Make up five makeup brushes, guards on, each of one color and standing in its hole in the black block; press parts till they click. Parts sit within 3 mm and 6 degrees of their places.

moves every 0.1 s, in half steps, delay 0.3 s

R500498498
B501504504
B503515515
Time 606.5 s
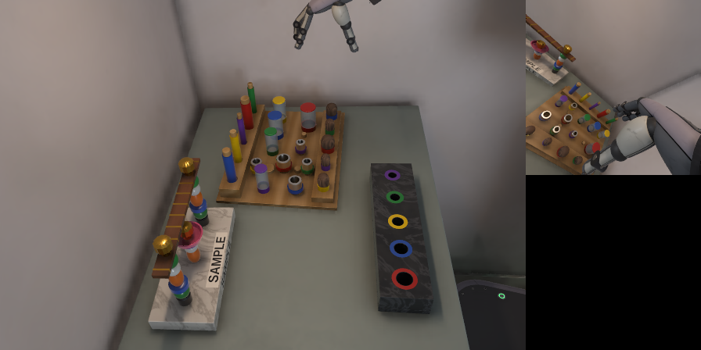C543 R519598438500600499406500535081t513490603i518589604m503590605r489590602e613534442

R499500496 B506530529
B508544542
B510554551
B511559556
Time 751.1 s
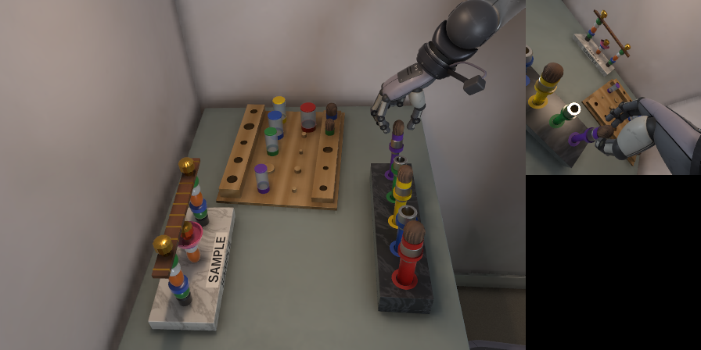C543 R549627415505600500401504514029t513519604i521560605m505561605r492534554e629584460

R439522610500498503500
R435544618501498504500
R435558618501498504500
R436568615501498504500
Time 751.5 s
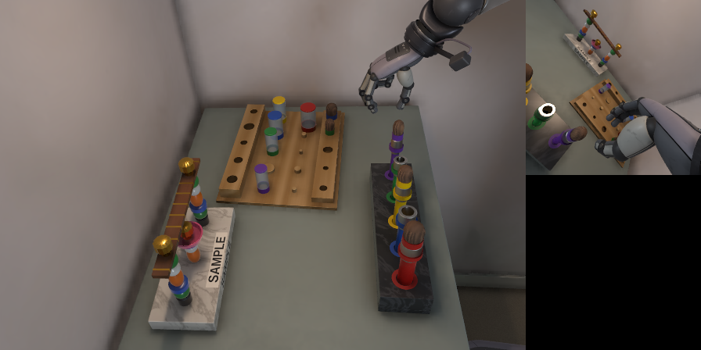C543 R543622424504600500401504514032t512517604i520561605m505562605r492534555e630584460

R440576607501498504500
R444582599e460502497
R455582580501500504500e458506497
R465580561e460512497
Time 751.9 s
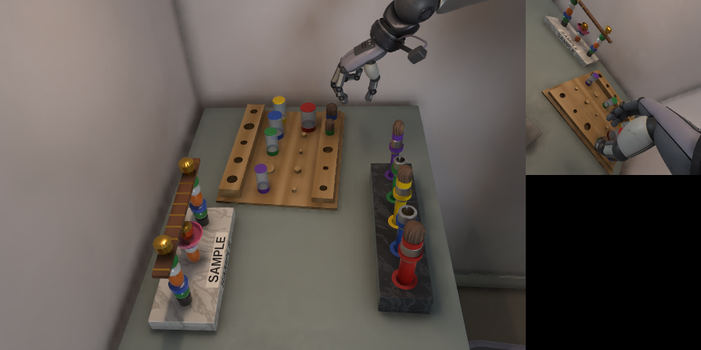C543 R533630443502600499401503512032t513517604i520561605m505562605r492534555e627585460

R480566537e470508497
R489552518e479510498
R496530508e492504499
hold
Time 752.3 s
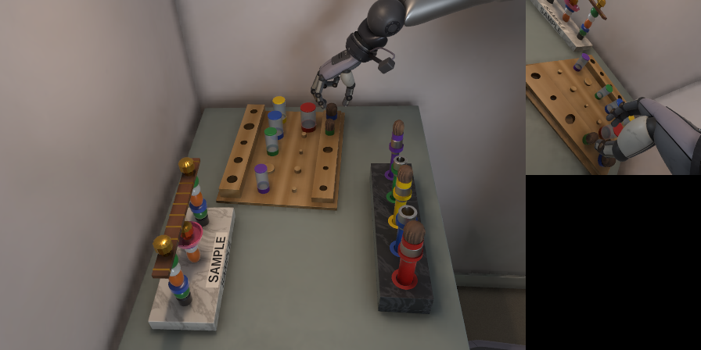C543 R525643458501600499401501512032t513517604i520561605m505562605r492534555e621585459

hold
R500500497
hold
hold
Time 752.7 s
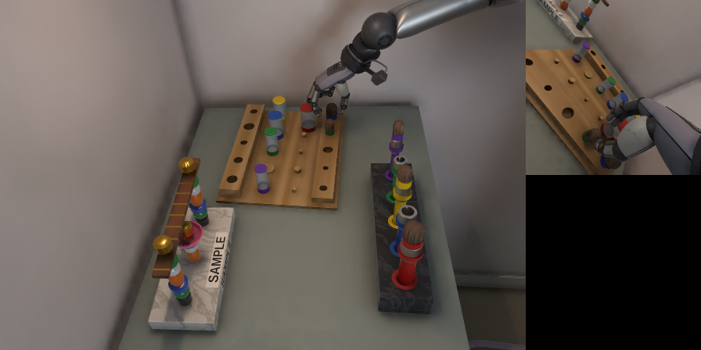C543 R523650460500600499401500512032t513517604i520561605m505562605r492534555e618586459

R502508496
R502518496503498500500
R502526496
R500526497
R500528497
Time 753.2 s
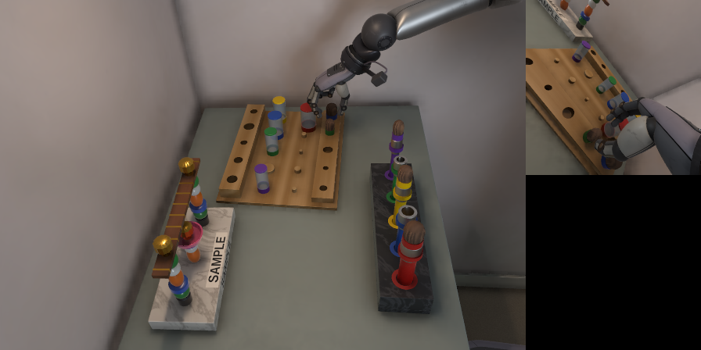C543 R523651460500600499401500512032t513517604i520561605m505562605r492534555e618586459

R500526497t500504500i500497500m500496500
R500520497t500508500i500492500m500493500
R500514497t500505500i500498500m500498500
Rt500501500i500498500m500498500
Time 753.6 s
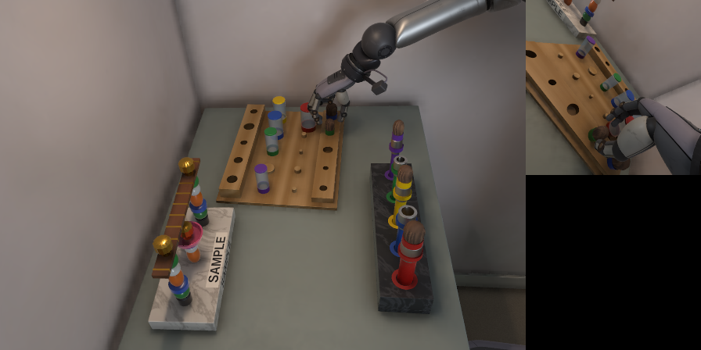C543 R523655460500600500401500511032t513517604i520561605m505561605r492534555e617587459

Rt500503500i500496500m500495500
Ri500496500m500495500
Rt500504500i500496500m500496500
Rt500501500i499500500m500499500
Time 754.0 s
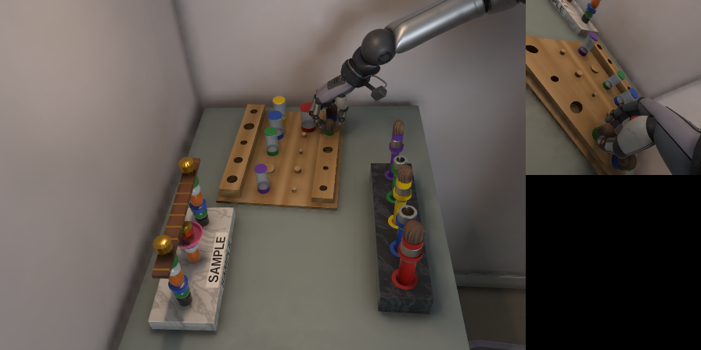C543 R523658460500600501401500511022t513522604i520557605m505557605r492534555e616587459

R500496497t500506498i499498499m500498498r500500499
R500482497t501510497i499496499m500496498r500500497
R502462496t501510497m500495498
R504432489i500495499
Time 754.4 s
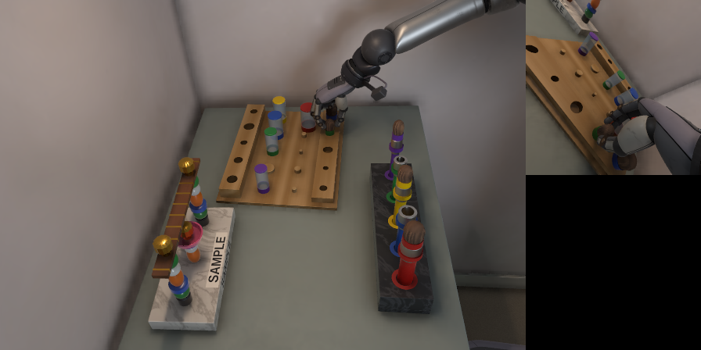C543 R523658460500600501401500511018t513523605i520554605m505554606r492534555e616587459

R509408478500498500500t500507498r500500498
R516388458500494500500t500506499i499497499m499496499r500500498
R525380439500492500500i499497499r500500498
R532382419500490500500r500500498
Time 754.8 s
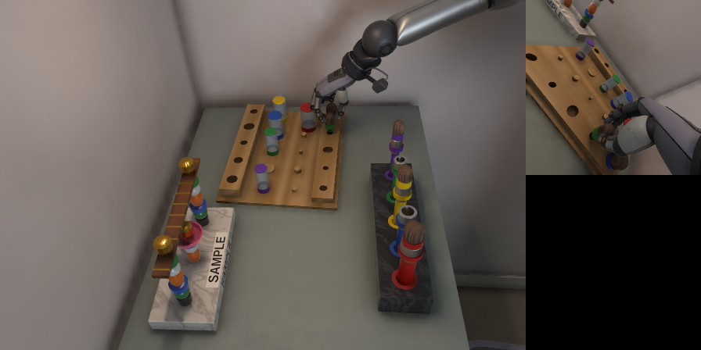C543 R524652459500600500401500511015t513525604i520553605m506553605r492534552e618586459

R537390405500488500500t500508498r500500498
R542402395500486500500t500509497i500496499m500496498r500501498
R544412385500484500500t500510497m500495498e517494500
R548422380499484498500r500501499e509492498
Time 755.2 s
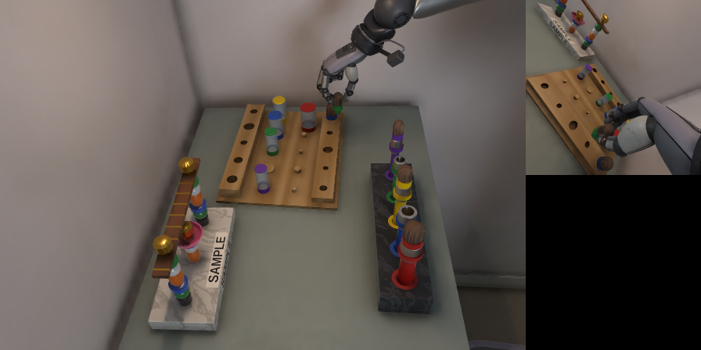C543 R527633450499600500400499507016t513525604i520553605m505553605r492534550e624584459

R550432373499484498500t500510497i499495498m500494498r500501499
R553442369499482498500
R551452368500482500500
R550474373500482500500
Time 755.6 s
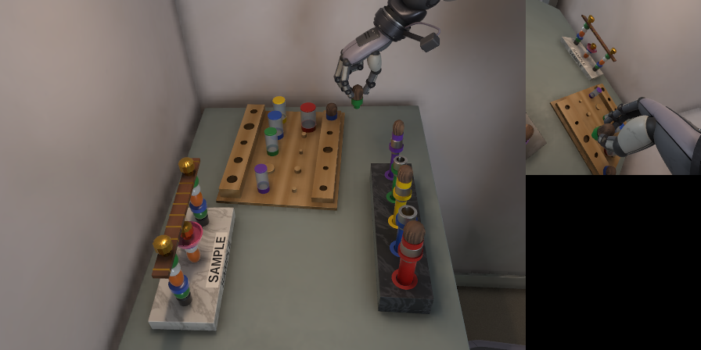C543 R534619432499600500400499499015t513525604i520553605m505553605r492535548e627583459

R546500384500484500500
R537528408499488498500
R526552434499492498500
R516558461
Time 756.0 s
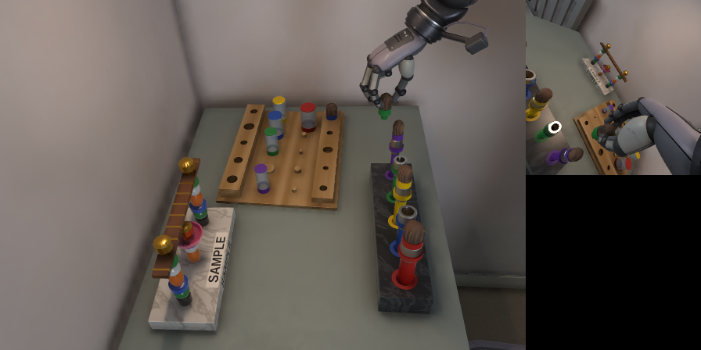C543 R543612411499600501401499489015t513525604i520552605m505553605r492536548e626578458

R507550480t499507499i500497500m500496499
R503532490500498500500
hold
Ri499497499
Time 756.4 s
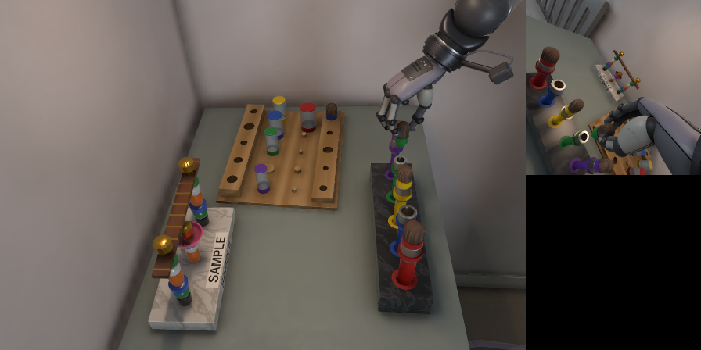C543 R547619401500600500401500485015t513525604i520552605m505553605r492536547e624576457

hold
hold
R502504499t500509497i499496499m500495498
R503510500497500500500t500511497m500494498
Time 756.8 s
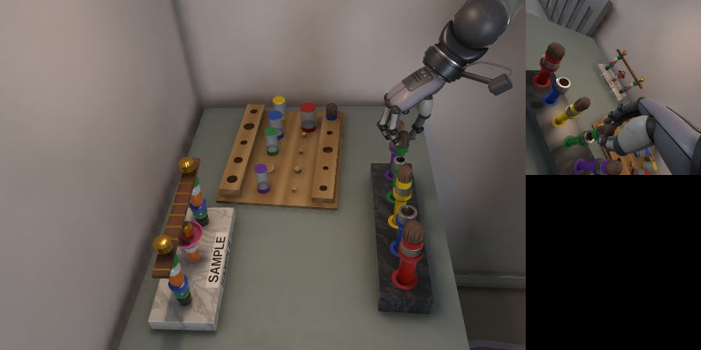C543 R547622400500600500401500484016t512525605i520552605m505553605r492536547e623577458

R503516500t500512496i499495498m500494497
R502518499t501515495i499493498m500492497
R500518497t502520493i499491497m500490496
R500516497m500489495
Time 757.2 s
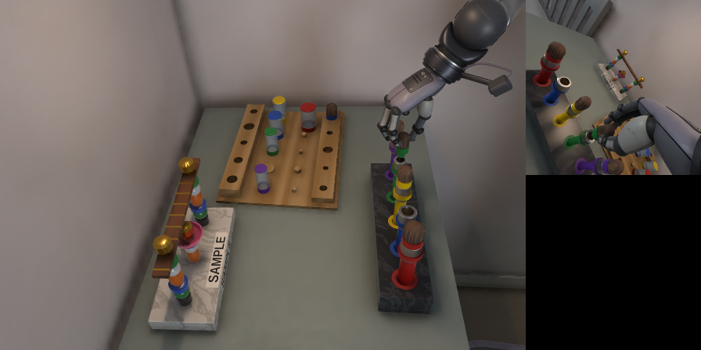C543 R547623400500600500401500484015t512525604i520553605m505553605r492536547e623577458

R500516497t502521492i498490497m500488495
R500516500i498490497
R501520502t502523490i498489496m499487494
R501522502499500498500t503526489i498487495m498486493
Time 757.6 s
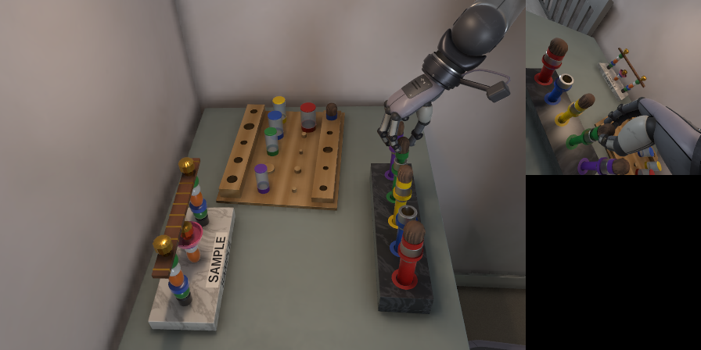C543 R547626400500600499401500484014t512526604i520552605m506553605r492536547e624578458

R503522500t503528487i498486494m498484492
R503524500i498486495m499485493
R500524500
hold
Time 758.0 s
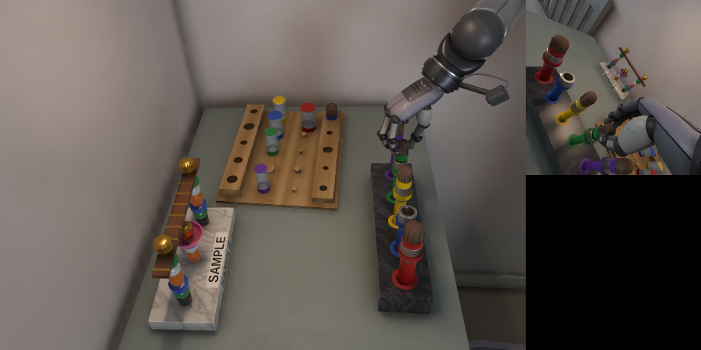C543 R548628401499600499401499484013t512526604i520551605m504552604r492536547e624579458

R500514500
hold
hold
R499510498
R499506498t502521492i498490496m501489496
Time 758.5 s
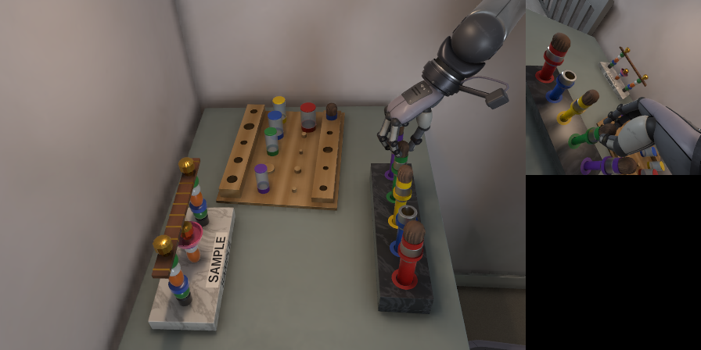C543 R548629401499600498401499484012t512527604i521551605m503552604r492536547e624580459

R498502497t501508498i499496499m501496499
R498502497502500499500t500499500i500501500m500501500
R498502497t500498500i500502500m499502500
R499502498t500498500i500503500m499503500
Rt500497500i500504500m499504500
